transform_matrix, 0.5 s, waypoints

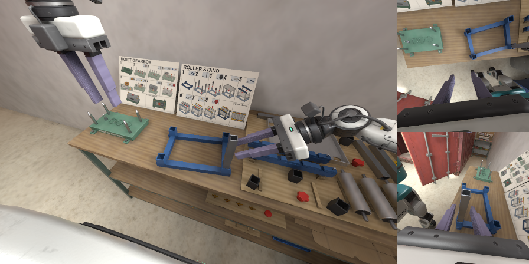R 443 -37 177, -9 82 -57, 99 11 1, 45. L 380 340 339, 0 0 -100, 0 -100 0, 50. Base. Head 15 45. Camera 148 22 526, 68 19 -71, 27 -96 0
right matrix: -0.069 0.993 -0.091 0.443 0.562 0.114 0.819 -0.037 0.825 0.005 -0.566 0.177; gripper: 0.045
left matrix: 1.000 -0.001 0.000 0.380 -0.001 -1.000 -0.001 0.340 0.000 0.001 -1.000 0.339; gripper: 0.050
base: 0.000 0.000 0.000
head: 0.270 0.790

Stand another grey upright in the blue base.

right matrix: 0.086 0.992 0.093 0.471 0.582 -0.126 0.804 -0.132 0.809 -0.015 -0.588 0.181; gripper: 0.040
